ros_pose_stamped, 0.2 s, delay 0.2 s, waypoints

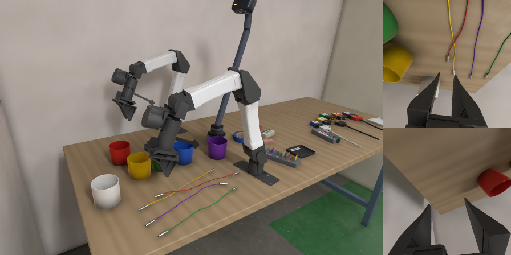R 339 -303 123, 47 8 -88, 19 96 19, 75. L 439 192 96, 37 -8 -93, 22 98 0, 32. Camera 843 819 583, -59 -71 -39, -78 63 2
right_pose: {position: {x: 0.3387, y: -0.3028, z: 0.1231}, orientation: {x: 0.119, y: 0.962, z: 0.072, w: 0.236}}
right_gripper: {position: 0.0750}
left_pose: {position: {x: 0.4385, y: 0.1925, z: 0.0963}, orientation: {x: 0.107, y: 0.976, z: -0.019, w: 0.190}}
left_gripper: {position: 0.0316}

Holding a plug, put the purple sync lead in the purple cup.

right_pose: {position: {x: 0.3387, y: -0.3028, z: 0.1230}, orientation: {x: 0.119, y: 0.962, z: 0.072, w: 0.236}}
left_pose: {position: {x: 0.5108, y: 0.2498, z: 0.0763}, orientation: {x: -0.045, y: 0.980, z: 0.004, w: 0.194}}
left_gripper: {position: 0.0346}
